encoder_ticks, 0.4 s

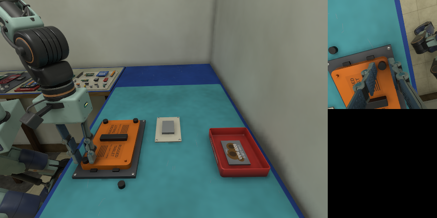R joints 35 21 -13 107 6 51 -117, 353 -326 51, 1 -1 -100, -92 40 -1, 28. Torso joints 221. Base. Camera 429 -745 400, 30 80 -52, 93 -38 -4
2441,2289,1901,3270,2115,2632,719,28,221,0,0,2048

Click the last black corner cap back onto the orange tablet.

2440,2280,1900,3263,2112,2649,721,28,221,0,0,2048
